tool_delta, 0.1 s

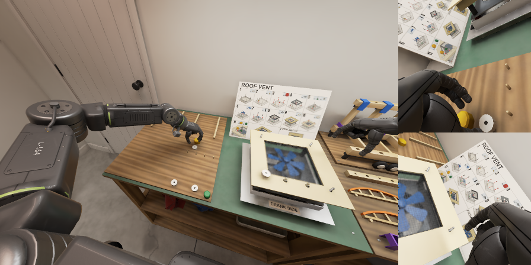R 476 314 288, 0 100 0, -34 0 94, 46, tips 13 -1 105, 13 79 105, 5 36 62, -8 34 55, -18 33 50. L -25 469 451, 1 100 0, -93 0 -38, 36, tips 13 -15 104, 20 -63 105, 5 -64 105, -8 -34 55, -18 -33 50. Base. Camera 542, 0 68 73, 100 0 0

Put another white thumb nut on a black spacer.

R500500500500500500499t500501500i500499500m500500500r500500500l500500500 L500499512500500500499t500499500i500500500m500501500r500500500l500500499 B500500500
